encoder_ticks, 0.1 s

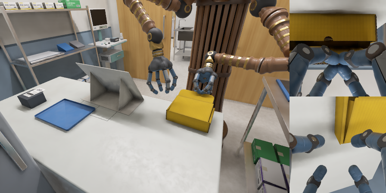R joints 42 111 -124 115 90 -30 25, 666 -146 163, 22 29 -93, 67 65 36, 70, tips 0 -45 179, 45 0 179, 0 44 179, -45 0 179. L joints 34 62 -127 135 -11 -107 59, 536 32 113, 85 0 -52, -37 71 -60, 6, tips 0 14 170, 11 3 169, -2 -12 169, -12 -2 169. Torso joints 373. Base. Camera 1330 117 549, -74 -43 -52, -48 87 -4
2527,3315,637,3357,3073,1703,2331,70,0,-45,179,45,0,179,0,44,179,-45,0,179,2433,2754,606,3584,1924,833,2716,6,0,14,170,11,3,169,-2,-12,169,-12,-2,169,373,0,0,2048

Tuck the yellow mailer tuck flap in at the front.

2431,3214,716,3206,3145,1488,2268,70,0,-45,179,45,0,178,0,44,178,-45,0,178,2433,2748,591,3571,1913,840,2726,0,0,3,162,-10,-1,154,0,8,154,9,0,154,373,0,0,2048
